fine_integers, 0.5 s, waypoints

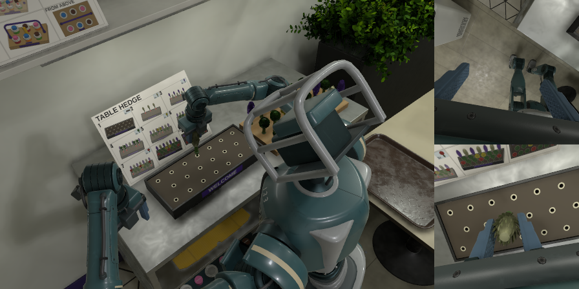R 511 -164 1040, 23 -8 -97, -31 -95 1, 34. L 361 297 1183, 1 0 -100, 0 -100 0, 110. Base. Camera -81 519 1897, 41 -57 -71, -84 -53 -6
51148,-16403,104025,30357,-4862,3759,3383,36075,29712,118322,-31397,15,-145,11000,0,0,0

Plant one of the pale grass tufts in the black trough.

57096,-7942,102067,30438,-4713,3872,0,36078,29724,118310,-31409,15,-136,11000,-4,-10,-1
